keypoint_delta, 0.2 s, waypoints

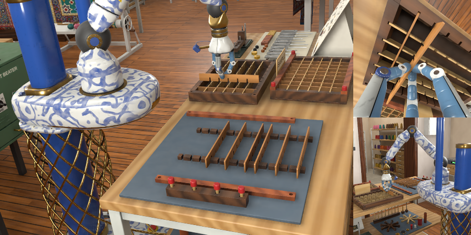R 105 595 1549, 1 100 0, 39 0 92, 0, tips 0 -11 146, 6 3 145, -5 3 146. Base. Camera 671, -5 44 90, 99 12 0

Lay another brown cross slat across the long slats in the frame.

R502502500493499494497500504t500516491i483489488m518489487
